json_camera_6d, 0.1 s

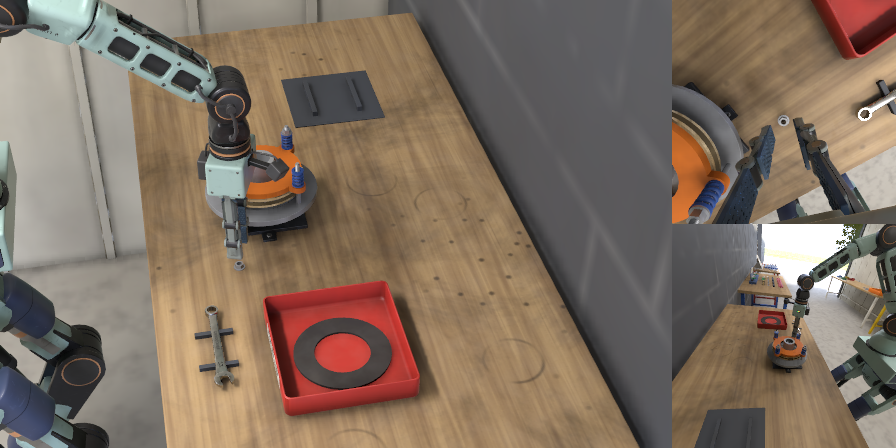R -161 25 1831, 0 77 64, -15 63 -76, 30. Base. Camera 1231, -1 -78 -63
{"arm": {"position": [-0.161, 0.025, 1.831], "rotation": [0.989, 0.093, -0.116, -0.148, 0.629, -0.763], "gripper": 0.030}, "base": [0.000, 0.000, 0.000]}

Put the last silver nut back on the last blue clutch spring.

{"arm": {"position": [-0.161, 0.027, 1.833], "rotation": [0.991, 0.079, -0.110, -0.135, 0.630, -0.764], "gripper": 0.030}, "base": [0.000, 0.000, 0.000]}
